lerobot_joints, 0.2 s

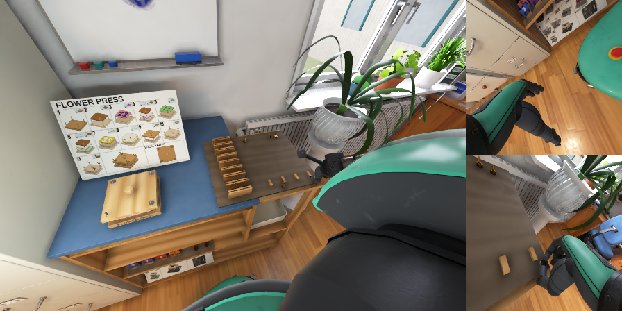R joints 48 104 -96 114 23 -49 121, 252 -579 811, -1 -2 -100, 39 -92 1, 4, tips 17 32 107, 18 59 108, 7 44 70, -9 40 63, -21 39 56. L joints -15 39 -54 57 -43 -21 100, 50 374 457, -34 19 -92, -94 -2 34, 96, tips 15 12 123, 21 -106 124, 4 -106 125, -13 -107 122, -28 -104 102. Torso joints 311. Base. Head -33 43. Camera 96 -45 1368, 58 -40 -72, -54 -84 3
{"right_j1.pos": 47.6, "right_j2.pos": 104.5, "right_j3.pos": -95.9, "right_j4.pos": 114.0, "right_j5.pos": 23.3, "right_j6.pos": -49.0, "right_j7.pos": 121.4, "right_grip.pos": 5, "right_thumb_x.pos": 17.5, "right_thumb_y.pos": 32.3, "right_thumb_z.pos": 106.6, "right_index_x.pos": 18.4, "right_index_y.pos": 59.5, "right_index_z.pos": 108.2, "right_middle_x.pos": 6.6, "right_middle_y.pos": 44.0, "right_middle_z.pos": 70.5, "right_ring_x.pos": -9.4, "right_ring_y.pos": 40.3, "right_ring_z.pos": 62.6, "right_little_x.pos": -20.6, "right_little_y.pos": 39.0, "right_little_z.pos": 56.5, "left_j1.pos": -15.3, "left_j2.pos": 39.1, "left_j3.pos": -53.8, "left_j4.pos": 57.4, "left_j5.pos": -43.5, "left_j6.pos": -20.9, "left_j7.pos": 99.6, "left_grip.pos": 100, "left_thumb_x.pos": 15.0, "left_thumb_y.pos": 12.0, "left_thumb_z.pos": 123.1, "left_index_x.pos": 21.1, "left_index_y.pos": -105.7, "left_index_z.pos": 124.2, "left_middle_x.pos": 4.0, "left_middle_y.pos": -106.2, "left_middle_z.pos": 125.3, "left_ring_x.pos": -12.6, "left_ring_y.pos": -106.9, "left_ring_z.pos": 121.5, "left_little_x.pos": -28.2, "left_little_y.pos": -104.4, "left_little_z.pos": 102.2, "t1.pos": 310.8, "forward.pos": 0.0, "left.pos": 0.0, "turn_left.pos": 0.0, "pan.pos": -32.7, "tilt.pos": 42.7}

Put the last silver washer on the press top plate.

{"right_j1.pos": 48.1, "right_j2.pos": 108.5, "right_j3.pos": -92.8, "right_j4.pos": 119.2, "right_j5.pos": 26.2, "right_j6.pos": -50.7, "right_j7.pos": 117.4, "right_grip.pos": 0, "right_thumb_x.pos": 17.4, "right_thumb_y.pos": 35.1, "right_thumb_z.pos": 104.5, "right_index_x.pos": 19.1, "right_index_y.pos": 55.2, "right_index_z.pos": 106.2, "right_middle_x.pos": 6.6, "right_middle_y.pos": 44.0, "right_middle_z.pos": 67.7, "right_ring_x.pos": -10.0, "right_ring_y.pos": 40.3, "right_ring_z.pos": 59.9, "right_little_x.pos": -20.4, "right_little_y.pos": 39.6, "right_little_z.pos": 54.3, "left_j1.pos": -15.3, "left_j2.pos": 39.0, "left_j3.pos": -53.7, "left_j4.pos": 57.4, "left_j5.pos": -43.5, "left_j6.pos": -20.9, "left_j7.pos": 99.6, "left_grip.pos": 100, "left_thumb_x.pos": 15.0, "left_thumb_y.pos": 12.0, "left_thumb_z.pos": 123.1, "left_index_x.pos": 21.1, "left_index_y.pos": -105.6, "left_index_z.pos": 124.2, "left_middle_x.pos": 4.0, "left_middle_y.pos": -106.2, "left_middle_z.pos": 125.3, "left_ring_x.pos": -12.6, "left_ring_y.pos": -106.9, "left_ring_z.pos": 121.5, "left_little_x.pos": -28.2, "left_little_y.pos": -104.4, "left_little_z.pos": 102.2, "t1.pos": 310.8, "forward.pos": 0.1, "left.pos": -0.1, "turn_left.pos": 0.0, "pan.pos": -32.7, "tilt.pos": 42.7}
